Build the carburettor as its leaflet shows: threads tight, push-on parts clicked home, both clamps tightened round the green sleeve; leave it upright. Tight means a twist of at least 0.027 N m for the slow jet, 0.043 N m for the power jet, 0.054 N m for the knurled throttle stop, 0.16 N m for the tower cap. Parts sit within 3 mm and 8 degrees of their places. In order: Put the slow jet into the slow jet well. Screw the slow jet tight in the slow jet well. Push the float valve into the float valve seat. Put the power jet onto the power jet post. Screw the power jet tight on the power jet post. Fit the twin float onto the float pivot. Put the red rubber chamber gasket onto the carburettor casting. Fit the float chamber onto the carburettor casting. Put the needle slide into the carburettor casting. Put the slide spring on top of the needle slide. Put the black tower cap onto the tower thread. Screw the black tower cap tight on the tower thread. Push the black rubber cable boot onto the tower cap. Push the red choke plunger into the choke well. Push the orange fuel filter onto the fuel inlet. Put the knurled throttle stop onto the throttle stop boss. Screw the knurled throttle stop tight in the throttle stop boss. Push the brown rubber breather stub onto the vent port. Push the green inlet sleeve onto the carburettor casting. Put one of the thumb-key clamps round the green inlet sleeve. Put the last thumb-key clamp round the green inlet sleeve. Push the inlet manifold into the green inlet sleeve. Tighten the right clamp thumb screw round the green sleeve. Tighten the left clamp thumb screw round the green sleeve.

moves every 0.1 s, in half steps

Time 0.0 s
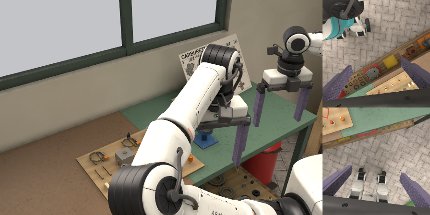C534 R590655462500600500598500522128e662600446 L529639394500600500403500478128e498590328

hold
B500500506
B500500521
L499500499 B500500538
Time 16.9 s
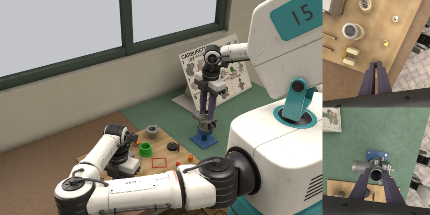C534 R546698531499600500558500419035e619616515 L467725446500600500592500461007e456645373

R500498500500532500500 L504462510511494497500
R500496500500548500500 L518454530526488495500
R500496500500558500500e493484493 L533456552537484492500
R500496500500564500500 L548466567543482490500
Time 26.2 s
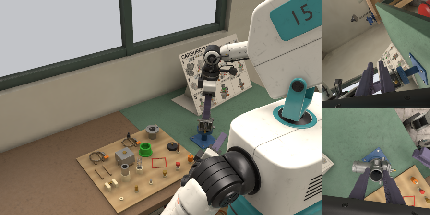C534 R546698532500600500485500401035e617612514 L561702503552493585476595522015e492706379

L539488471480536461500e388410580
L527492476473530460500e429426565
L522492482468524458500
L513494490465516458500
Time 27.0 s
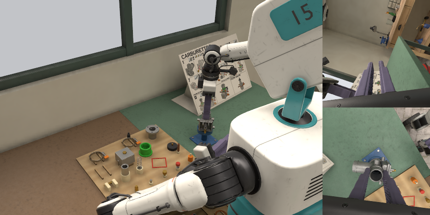C534 R546698532500600500485500401035e617612514 L567700498566490574541587474015e471686396

L500500500463506458500
L500500500463506458500
L500500500463506458500
L501500499463506458500
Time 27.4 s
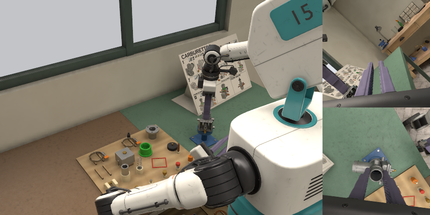C534 R546698532500600500485500401035e617612514 L567700498567490574564559450015e470683399

L500500500463506458500
L500500500461506460500
L500500500461506460500
L500500500463506458500
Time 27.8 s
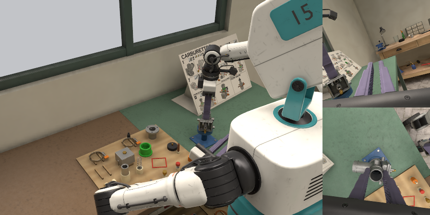C534 R546698532500600500485500401035e617612514 L567700498567491574574519435015e469680402

L500500500463504458500
L500500500463504458500
L501500499463506458500
L501500501463506458500
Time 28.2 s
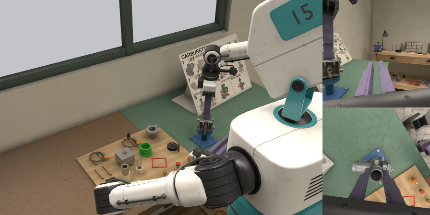C534 R546698532500600500485500401035e617612514 L567700498567490574570476433015e468678404

L501500501463506458500
L500500500463506458500
L501500499461506460500
L500498500461504460500
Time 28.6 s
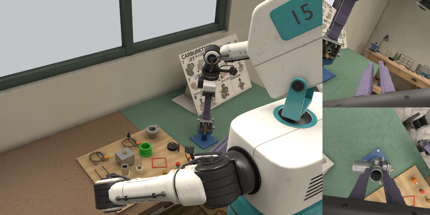C534 R546698532500600500485500401035e617612514 L567700498567491574553437443015e468676406

L500500500465504461500
L499500499468504464500
L500500500474504470500
L500500500478504477500
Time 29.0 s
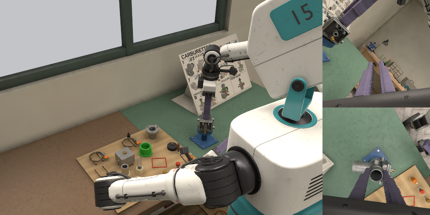C534 R546698532500600500485500401035e617612514 L567700498567490574533415459015e468675407

L500500500488502487500
hold
hold
hold
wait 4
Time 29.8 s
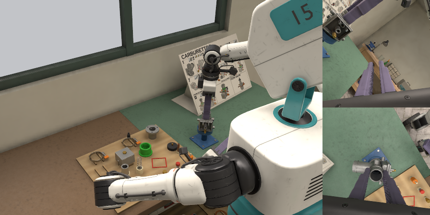C534 R546698532500600500485500401035e617612514 L567700498567490574529412462015e467675407

L499500501490500490500
L497502503479500478500e500496506
L494504506474498470500
L487504510468494464500
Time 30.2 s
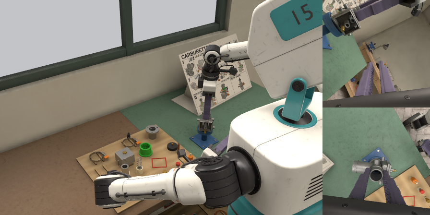C534 R546698532500600500485500401035e617612514 L566700499564491576513403477015e468675407

L481506515467488463500
L474510519467484463500
L467514523470480463500
L461514529472474463500e511522492
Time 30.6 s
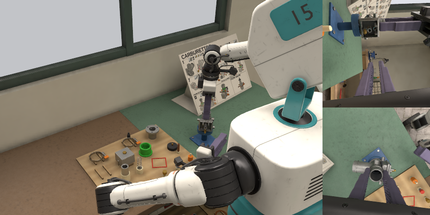C534 R546698532500600500485500401035e617612514 L560703503551493586485401501015e469679404

L455514534475468463500e516526499
L448518539479464467500e520530500
L444520540484462474500e523530503
L444520537488462481500e525528509
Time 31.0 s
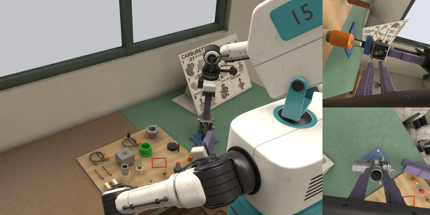C534 R546698532500600500485500401035e617612514 L548707512525498597461408508015e473685404

L461516532493472490500e522520515
L481508527497484497500
L494502525
L501498524
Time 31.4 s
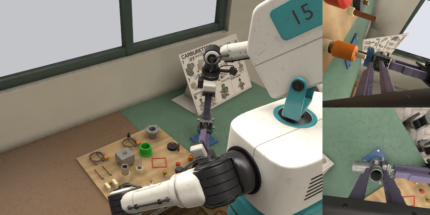C534 R546698532500600500485500401035e617612514 L544708518514499599457410505015e477688408

L501498516
L501500504
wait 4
L500500500500500500485
hold
hold
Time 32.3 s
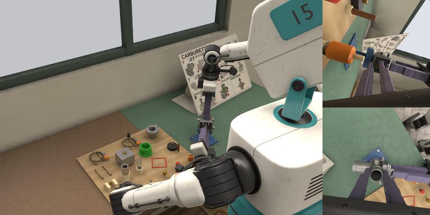C534 R546698532500600500485500401035e617612514 L544708519514499599458410505015e477688409

hold
hold
hold
L500500500501500513500
L500500500505500537500
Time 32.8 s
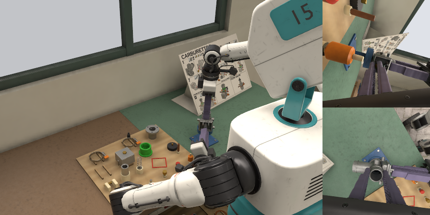C534 R546698532500600500485500401035e617612514 L544708519514499599461408505007e477688409

L500500500509498561500
L500500500513498582500e492476527
L500500500514500595500
L500500500515500599500
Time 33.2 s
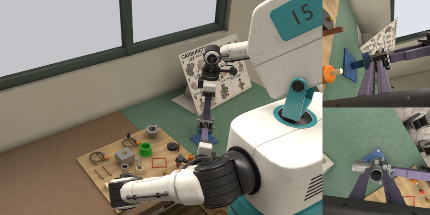C534 R546698531500600500486500401035e617612514 L544708519514499599519402497007e476683414

L500500500515500599500e497470531
L500500500514498601500
L500502500514498601500
L500502500515500599500e502466534
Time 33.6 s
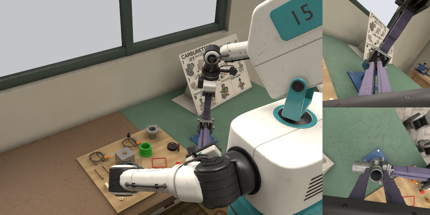C534 R546698532500600500486500401035e617612514 L544708519514499599576436489007e475676421

L500502500515500599500
L500502500514500601500
L500502500514500601500e508466534
L500502500514500601500e508472528
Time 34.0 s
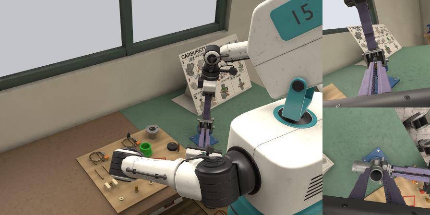C534 R546698531500600500485500401035e617612514 L545708519514499599597518486007e476669428

L499502501514498601500e504488513
L497502500515498599500e501500501
L497502500515500599500e499504496
L499502501514498601500e499504496
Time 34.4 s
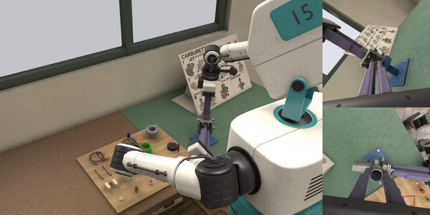C534 R546698532499600500485500401035e617612514 L545708519515499599557582493007e477667430

L499502501514498601500e501500501
L499500501515498599500
L497500500512498588500
L497500500510498571500
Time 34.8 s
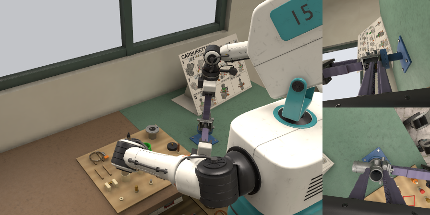C534 R546698531499600500485500401035e617612514 L545708519514499599487599503007e478664433

L499500501506498547510
L499500501502498520508
L499500501501500504500
hold
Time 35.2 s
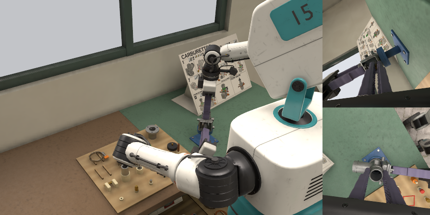C534 R546698532499600500485500401035e617612514 L545708519515499599466594506007e479662435

hold
hold
L501498499499500487500
L501498499495500466500
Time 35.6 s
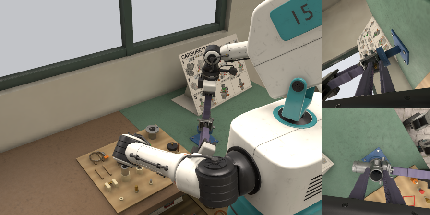C534 R546698532500600500485500401035e617612514 L544708520514499599467594506015e478663434

L500500500490500440500e492518483
L501500499487500418500
L501498499488500406500
L500500500488500404500e491532467
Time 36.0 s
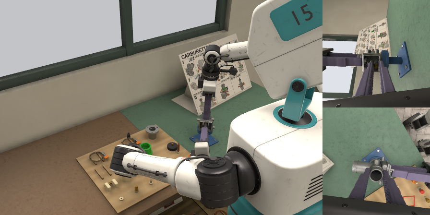C534 R546698532500600500485500401035e617612514 L544708520514500599527596497015e476669429

L500500500488502404500
L500500500486502402500
L499500499485500404500
L501498499488500404500e499528473
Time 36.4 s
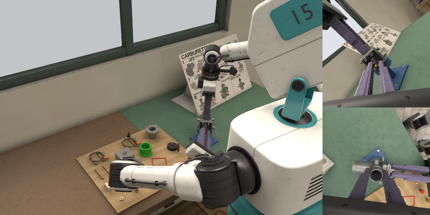C534 R546698532500600500485500401035e617612514 L544708520514500599585552488015e475676421

L500500500488500404500
L500500500486502402500
L499500499486502402500
L500500500486500402500e505526473
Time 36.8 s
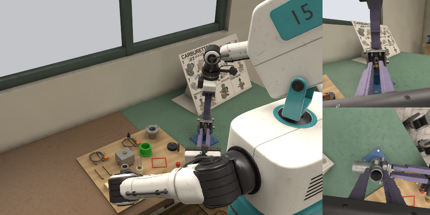C534 R546698532500600500485500401035e617612514 L544708520514499599597479486015e476682414

L500500500486500405500
L500500500486500405500
L501500499486500402500e509528475
L501500499486500402500
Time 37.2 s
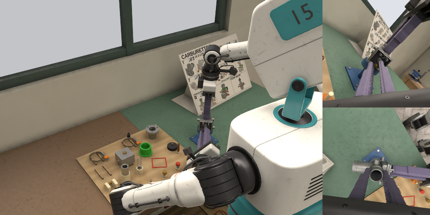C534 R546698532500600500485500401035e617612514 L544708520514500599564424491015e477688409

L500500500486500402500
L500500500486500402500
L500500500488500404500e515524475
L501500499486502405500
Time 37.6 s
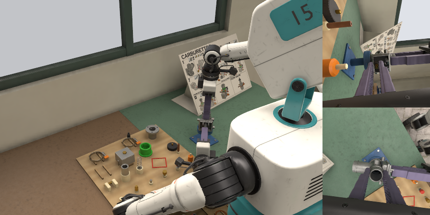C534 R546698532500600500485500401035e617612514 L544708520514499599494400500015e481695403

L500500500486502413500
L499500499490500429500
L501498499495500455500
L501500499498500483500
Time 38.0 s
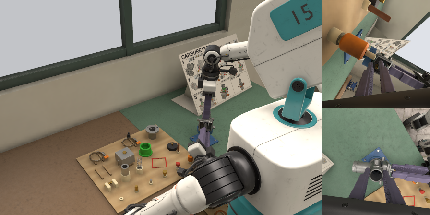C534 R546698532500600500485500401035e617612514 L544708519514499599439421508015e484699398

L500500500
L500500500500500500500
L500500500500500500485
hold
hold
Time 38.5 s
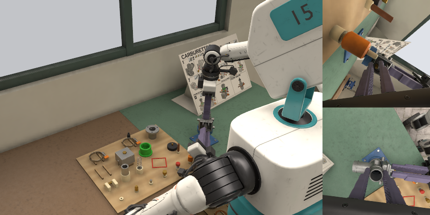C534 R546698532500600500485500401035e617612514 L544708520514499599436423509015e484699398

hold
hold
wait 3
L500500500504500521500e491490511
L500500500508500548500
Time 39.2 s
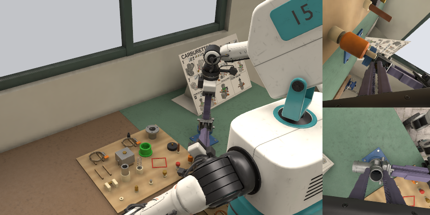C534 R546698531500600500486500401035e617612514 L544708520514499599441419508007e484698399

L500500500511500572500
L500500500514500589500
L500500500514500595500e481472529
L500500500515500596500
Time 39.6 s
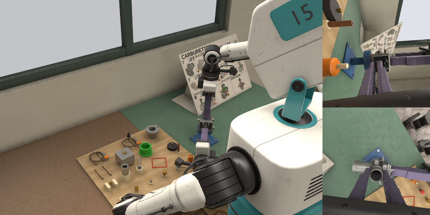C534 R546698531500600500485500401035e617612514 L544708520514499599501400499007e480693404

L500500500515500596500
L500500500515498596500e488472528
L500500500515498596500
L500500500514500598500
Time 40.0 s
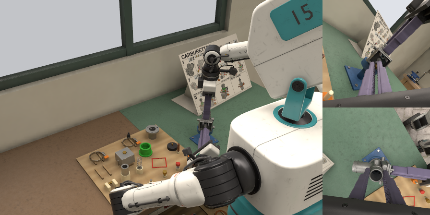C534 R546698531500600500486500401035e617612514 L544708520514499599569428490007e477687410

L500502500514500598500
L500502500515500596500e494470531
L500502500514498595500
L500502500512498596500
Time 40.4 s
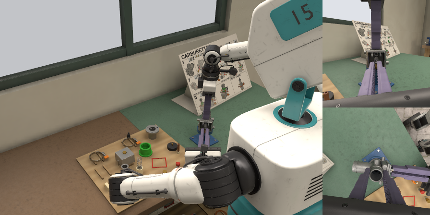C534 R546698531500600500485500401035e617612514 L544708520514499599599495486007e476681417

L500502500514500598500
L499502501514500598500e498466532
L499502501514500598500
L499502501512498596500
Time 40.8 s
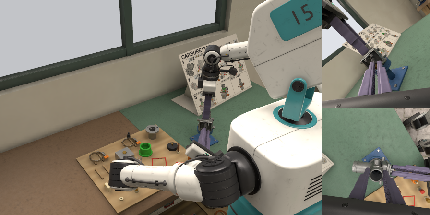C534 R546698532500600500485500401035e617612514 L545708520514499599581558489007e475674423

L499502501514498595500e506468533
L499500501514498598500
L499500501514498598500
L499500501512498594500
